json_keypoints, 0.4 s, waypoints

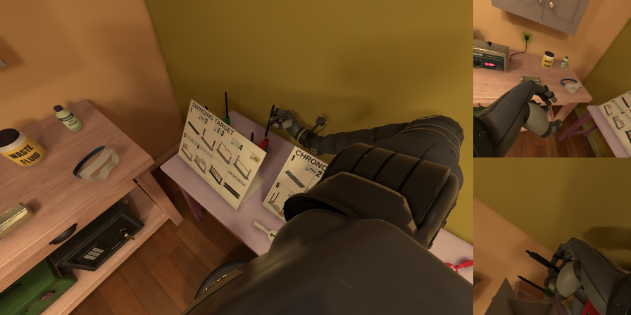R 463 -515 185, 76 65 0, 65 -76 0, 1, tips 18 35 106, 19 55 107, 6 45 63, -10 43 56, -22 42 51. L 428 331 277, 20 -79 -58, -97 -25 1, 38, tips 15 -20 124, 24 -73 126, 6 -73 125, -10 -40 66, -21 -39 59. Base. Head -40 54. Camera 106 -47 710, 44 -37 -81, -64 -76 0
{"right": {"points": [371.9, -592.2, 184.7, 456.9, -506.9, 184.7, 470.1, -522.5, 184.6], "thumb": [18.3, 34.6, 106.3], "index": [19.3, 55.2, 107.3], "middle": [6.0, 45.0, 62.8], "ring": [-10.2, 43.4, 55.7], "little": [-21.9, 41.8, 50.9]}, "left": {"points": [403.7, 426.5, 346.1, 399.9, 324.2, 277.1, 455.9, 338.7, 276.7], "thumb": [14.5, -20.3, 124.2], "index": [23.9, -73.0, 125.6], "middle": [6.0, -73.2, 125.4], "ring": [-9.7, -40.3, 66.0], "little": [-21.4, -39.3, 59.5]}, "base": [0.0, 0.0, 0.000], "head": [-0.700, 0.950]}

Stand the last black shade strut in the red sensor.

{"right": {"points": [370.6, -593.0, 182.1, 455.7, -507.9, 180.3, 468.6, -523.2, 180.2], "thumb": [18.5, 38.6, 104.5], "index": [19.8, 51.1, 105.0], "middle": [6.0, 45.0, 62.7], "ring": [-10.3, 43.7, 55.4], "little": [-21.4, 41.1, 51.0]}, "left": {"points": [403.6, 426.4, 346.2, 399.8, 324.1, 277.2, 455.8, 338.7, 276.8], "thumb": [14.2, -19.6, 124.2], "index": [23.9, -73.0, 125.5], "middle": [5.8, -73.2, 125.5], "ring": [-9.8, -40.5, 66.0], "little": [-21.2, -39.3, 59.1]}, "base": [-0.1, 0.0, 0.000]}
